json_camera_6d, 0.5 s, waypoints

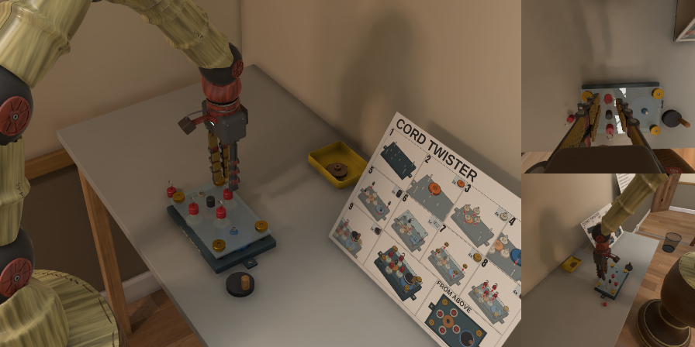R -69 7 1454, 2 76 65, 54 54 -65, 32. Base. Camera 1034, -1 -77 -64
{"arm": {"position": [-0.069, 0.007, 1.454], "rotation": [0.841, -0.361, 0.402, 0.540, 0.539, -0.646], "gripper": 0.032}, "base": [0.000, 0.000, 0.000]}

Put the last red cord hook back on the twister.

{"arm": {"position": [-0.134, -0.023, 1.468], "rotation": [0.841, -0.357, 0.406, 0.540, 0.534, -0.650], "gripper": 0.032}, "base": [0.000, 0.000, 0.000]}
